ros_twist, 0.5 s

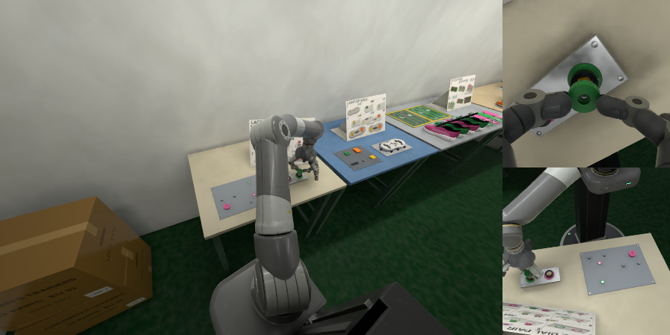R 466 -507 64, 0 0 -100, -77 -63 0, 23, tips 0 -26 158, 30 95 176, 0 20 160, -30 95 176. Camera 10 114 777, 62 -37 -70, -52 -86 0

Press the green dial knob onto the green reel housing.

twist: {linear: {x: -0.002, y: -0.001, z: -0.044}, angular: {x: 0.00, y: -0.01, z: -0.01}}
gripper: {position: 0.008}
thumb: {thumb_x: 0.000, thumb_y: 0.000, thumb_z: 0.000}
index: {index_x: 0.000, index_y: 0.000, index_z: 0.000}
middle: {middle_x: 0.000, middle_y: 0.000, middle_z: 0.000}
ring: {ring_x: 0.000, ring_y: 0.000, ring_z: 0.000}
